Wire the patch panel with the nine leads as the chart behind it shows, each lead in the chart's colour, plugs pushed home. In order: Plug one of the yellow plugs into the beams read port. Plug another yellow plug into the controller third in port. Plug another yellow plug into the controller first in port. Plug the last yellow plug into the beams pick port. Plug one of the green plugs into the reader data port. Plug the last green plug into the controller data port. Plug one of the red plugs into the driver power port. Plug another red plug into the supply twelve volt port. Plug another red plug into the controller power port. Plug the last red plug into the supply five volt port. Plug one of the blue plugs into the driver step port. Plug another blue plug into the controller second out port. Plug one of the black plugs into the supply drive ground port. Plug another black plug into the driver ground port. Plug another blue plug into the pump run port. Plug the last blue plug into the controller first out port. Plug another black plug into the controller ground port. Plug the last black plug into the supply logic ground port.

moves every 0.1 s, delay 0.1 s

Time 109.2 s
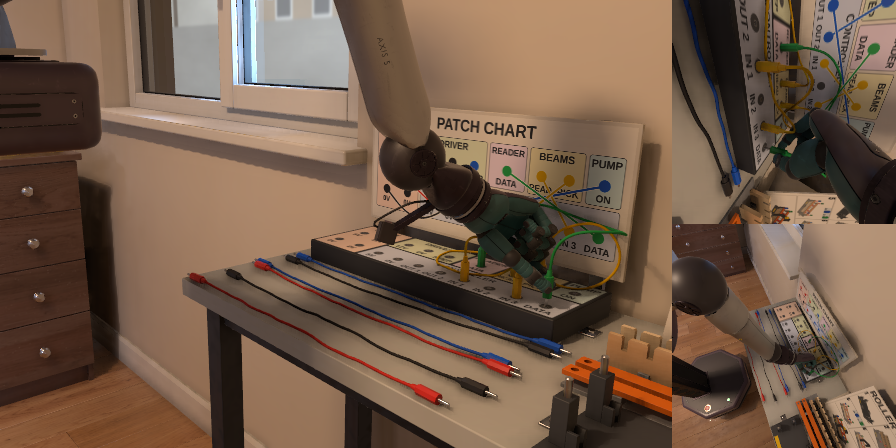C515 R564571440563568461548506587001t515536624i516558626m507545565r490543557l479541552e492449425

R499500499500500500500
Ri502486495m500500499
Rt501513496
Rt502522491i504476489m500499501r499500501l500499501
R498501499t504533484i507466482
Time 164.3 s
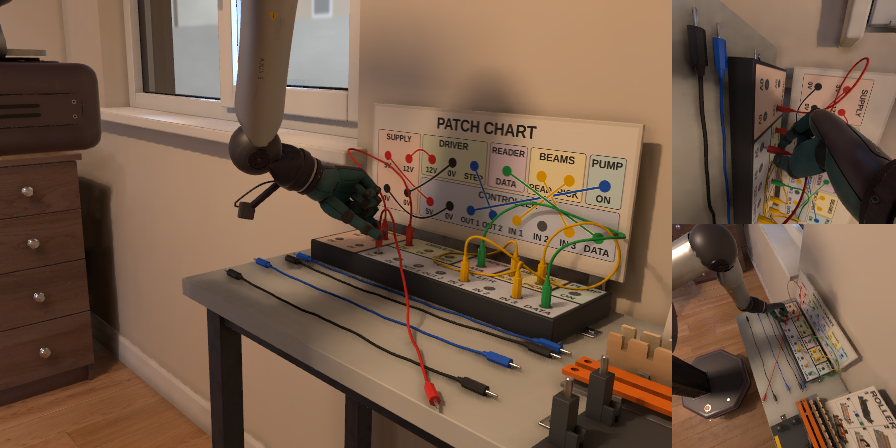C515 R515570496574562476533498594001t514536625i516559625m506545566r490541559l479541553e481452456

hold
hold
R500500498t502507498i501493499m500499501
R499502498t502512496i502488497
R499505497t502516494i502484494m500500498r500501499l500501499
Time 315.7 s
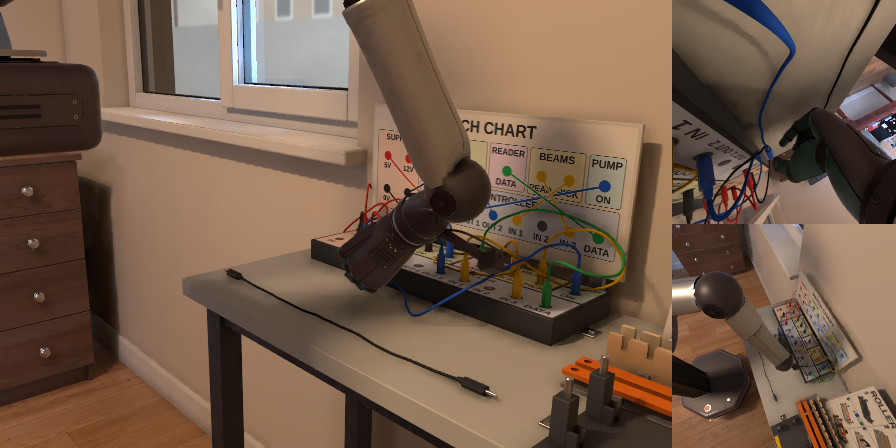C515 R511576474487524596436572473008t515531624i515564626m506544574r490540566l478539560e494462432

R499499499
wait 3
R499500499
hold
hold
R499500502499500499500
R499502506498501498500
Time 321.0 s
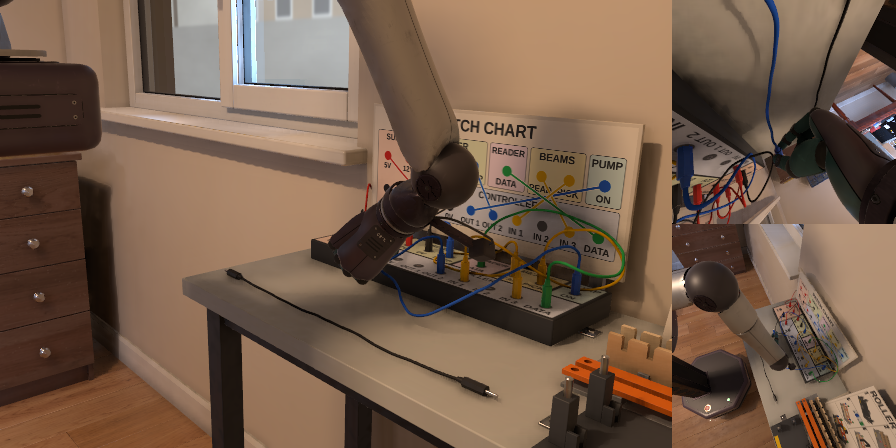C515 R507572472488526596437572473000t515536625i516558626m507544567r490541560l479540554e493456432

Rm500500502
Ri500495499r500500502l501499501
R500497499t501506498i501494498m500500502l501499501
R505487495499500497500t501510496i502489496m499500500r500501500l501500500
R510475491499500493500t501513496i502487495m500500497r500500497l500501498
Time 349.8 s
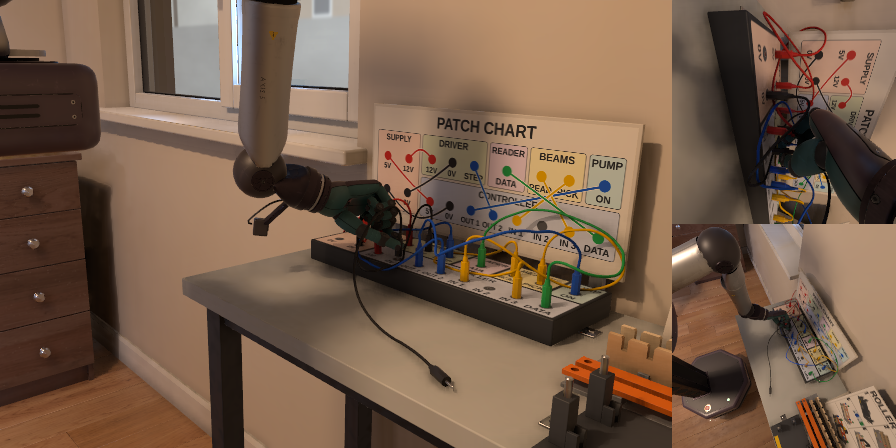C515 R521573488573561471548484586000t508542623i515560627m507545563r489543556l478542551e480458460

hold
R500503497t511530485i508461480
R503499500t510521491i506469486m500500502r500499501l501500501
R502496501t508504498i502488495m499499505r500499504l501499503
R500493501t507492501i500502498m499500507r500498505l501497506
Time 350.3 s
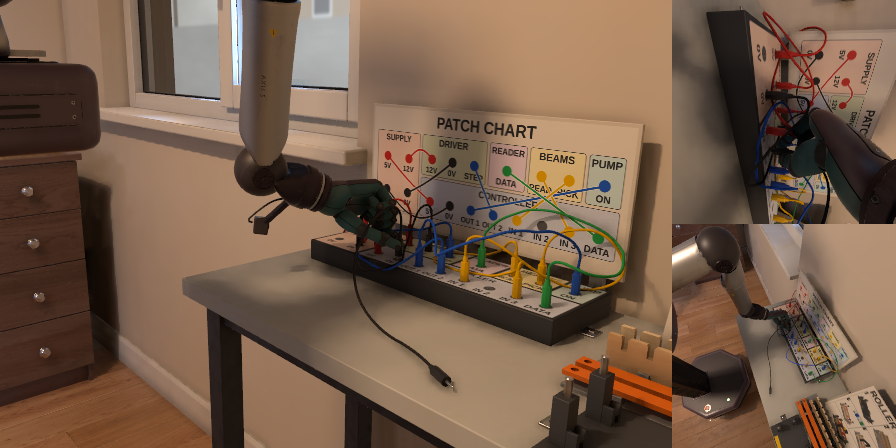C515 R521573489573562470548485586000t508540623i516559627m507545565r490543557l478542551e480457460

R494487502t506492501i499505499m500499504r500498508l501498507
R489482503t506493501i499506500m500500502
R490484503t502496500i499505500m500500502r501499503
Rt500499500i500501500r500500501l500500501
Rm500500502r500500501
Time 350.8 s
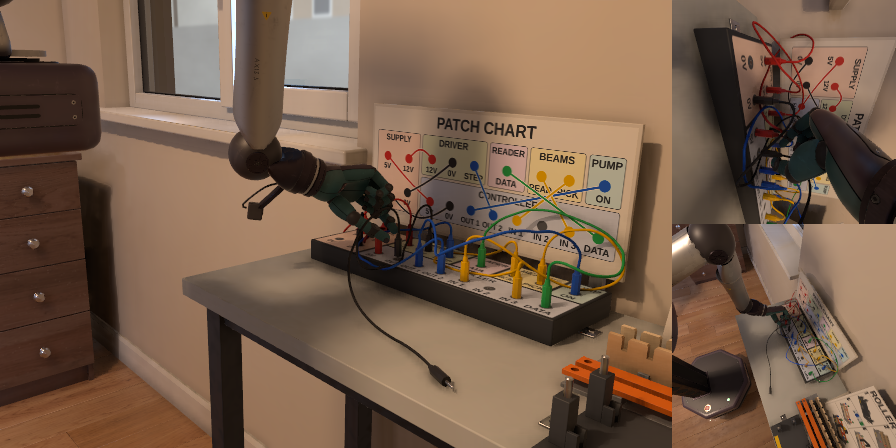C515 R518568490573562470548486587009t516530624i515564625m506544571r490540565l479539559e477452460

Rt499501500m500500502
hold
Rm500500502
hold
R501501498498500501500t500503499i500498499
R505504497495500504500t501507498i501493498m500500498r500500498l500500499e503498495
R508506496493500506500t500502500i500498500m500499500r500500499l501500500
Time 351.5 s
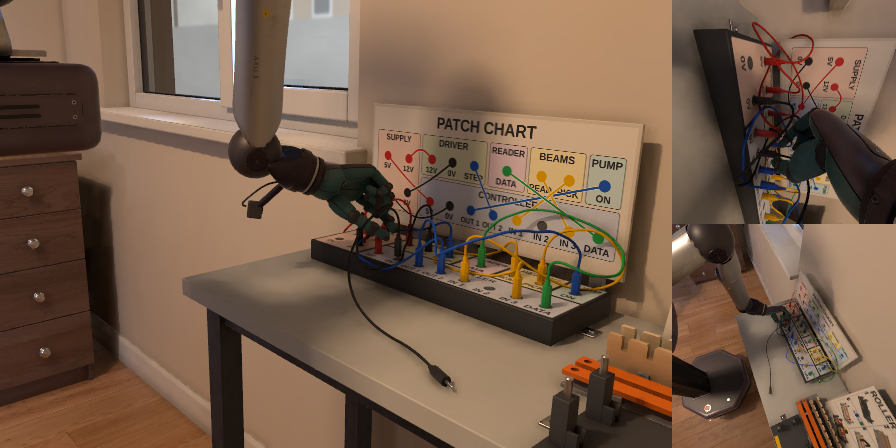C515 R519568490572562468548489587004t515533623i516561624m506544574r490540566l478539559e477451460

R510508495492500507500t501506499i501494499m500500498r500500498l501500499
R509506495493500506500t501511497i502490497m500500497r500500497l501500497
Rt499496501i499503501m500500501r500500501l500500501
Ri498506502
Rt499492502i498507502l500500502
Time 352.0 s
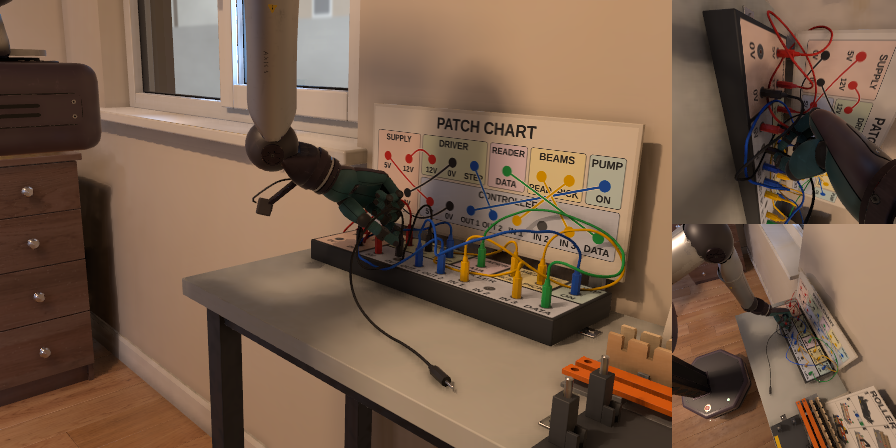C515 R521570489567564463548500588000t515536623i516558624m507543573r490540564l479539558e478450459

Rt500496501
Rt500499500i500501500
Rt500507500i501494500
hold
Rt500506500i501493500
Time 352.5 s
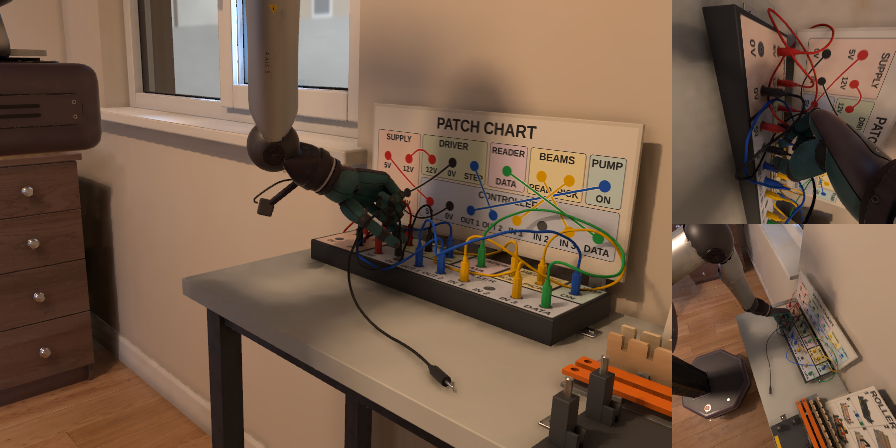C515 R522570488567564463548500587002t515535625i516559626m507543574r490540566l479539559e478450458

Rt500502499i500497499
R500500499t502515495i503485494m500500498r500500499l500500499
Rt503527488i505473487m500500497r500500497l500500497
Rt505535482i507466481m500500497l501500497
Rm500500497r500500497
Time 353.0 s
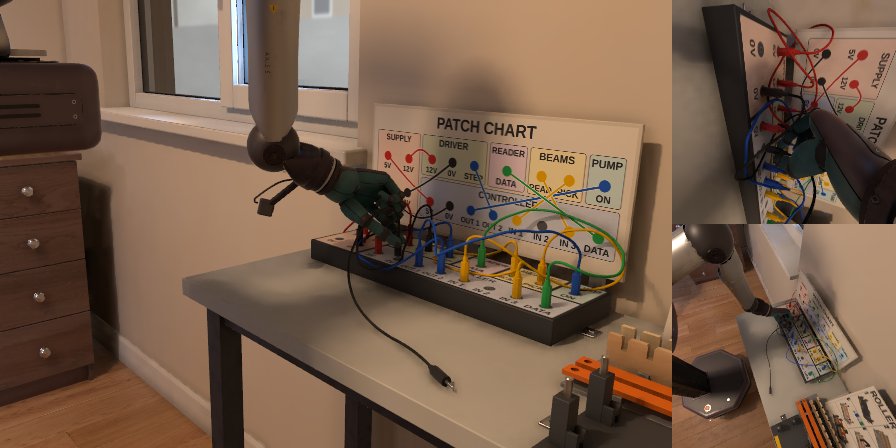C515 R522571488567564463548500587000t515537624i517557626m507544572r490540564l479539558e478450458

R499500498t505533483m500500497r500500497l501501498
R498502497m500500497l501501498
R498505496m500500497r500500497l500500498
R497508496m500500497l500500498
R497510496t505533483i507466481m500500497r500501497l500500498
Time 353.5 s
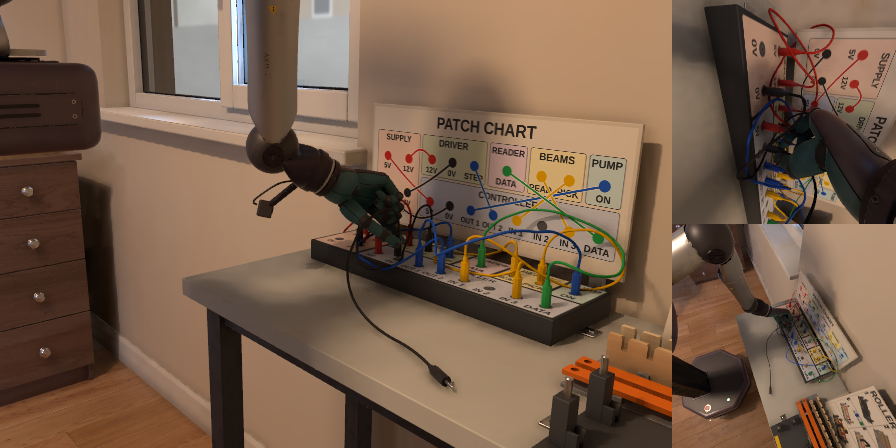C515 R522571488568564463548499588000t514538624i516558626m507544567r490540559l479540554e478451459

R497511496
R497511496m500500497r500501498l500501498
hold
hold
Rm500501499r500501499l500501499
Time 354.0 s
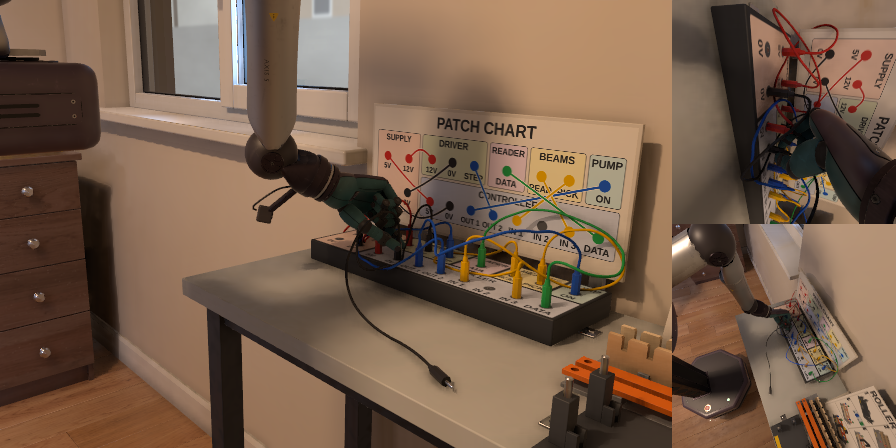C515 R521573488568564463548499588000t513538624i516558626m507544564r490541557l478541552e478452459

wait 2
R499503498t505529486i506468483m500500501r499501500l500500501
R500500500t503516493i503482492m500498503r500499504l501499503
R499497500t502499499i500499498m499500506r500498508l501498507
R497495501t501493501i499505500m499499506l500499505
R491489504t501493501i499505500l500499503
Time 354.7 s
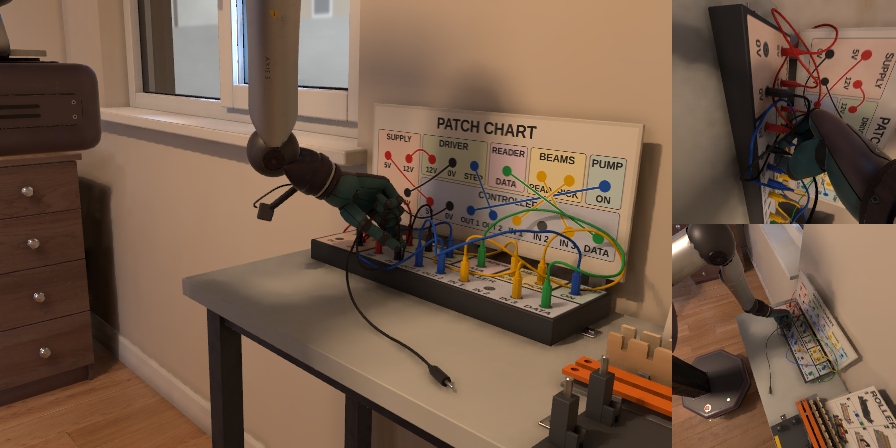C515 R522572488567564463549500587001t515536624i516559625m506544567r490540562l479540556e478451459

R485481507i499504501m500500502r500500502l500500502
R480474511t500498500m500500502r500500502
R476469511i500501500m500500502l500500502e485474501
R477464506500500502500t500501500i500499500m500500502
R481461495500499503500m500500502
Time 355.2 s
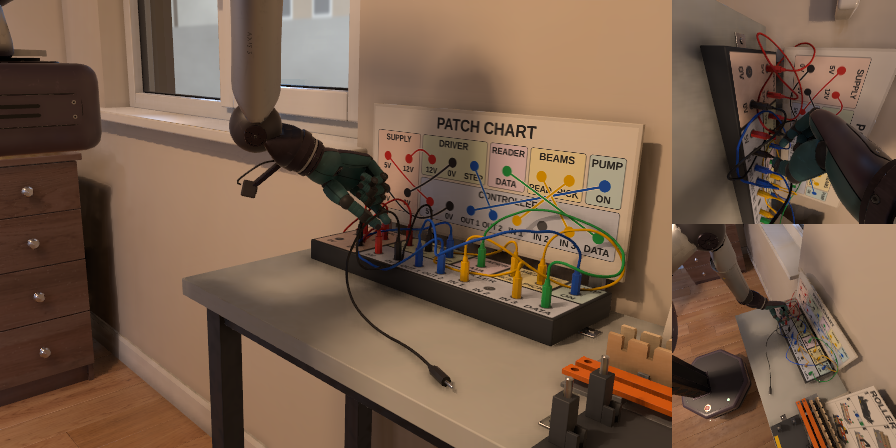C515 R514562492567564463548500588008t515530624i515564626m506543572r490540566l478539559e474444460

R492465475501499506500i500499500m500500502
R502472458501499507500m500500502
R509484446501501507500
R512494442501503506500e509483459
R512503441500506505500e513493464
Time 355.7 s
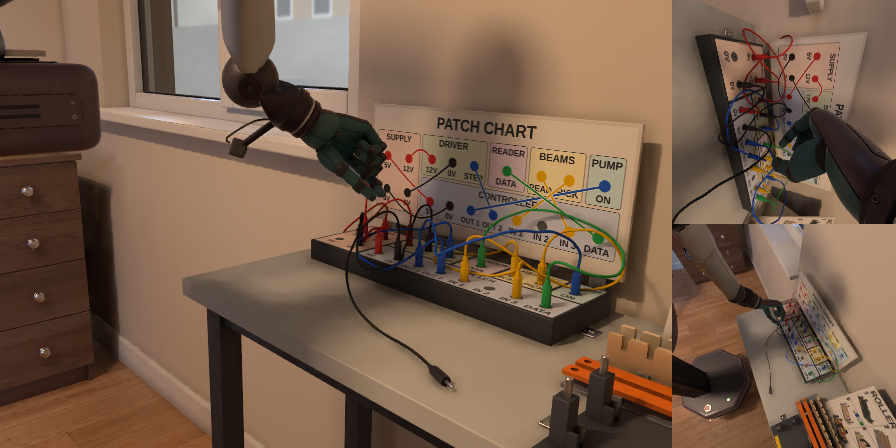C515 R512550478561570464548503588007t515531624i515563626m506543574r490540566l478539559e470427448

R512508441500508504500
R511513442500510503500
R510516444499511502500
R509518445499513501500
R509519447499514500500e518517484
